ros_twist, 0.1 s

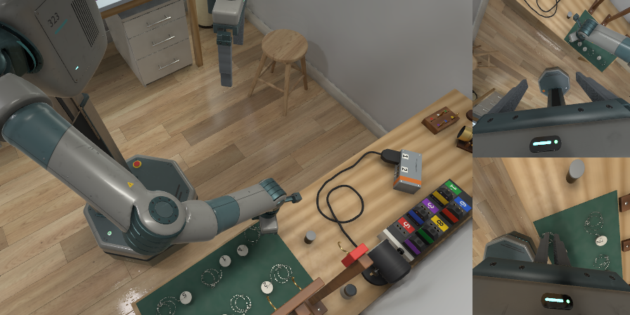R 657 -223 800, 0 0 -100, 28 -96 0, 12. L 522 -24 1320, 0 0 -100, 0 -100 0, 128. Camera 642 -597 1849, -10 51 -86, 98 19 -1

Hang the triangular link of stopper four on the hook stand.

right_twist: {linear: {x: -0.027, y: -0.046, z: 0.228}, angular: {x: -0.01, y: 0.02, z: -0.36}}
right_gripper: {position: 0.010}
left_twist: {linear: {x: 0.000, y: 0.000, z: 0.000}, angular: {x: 0.00, y: 0.00, z: 0.00}}
left_gripper: {position: 0.128}
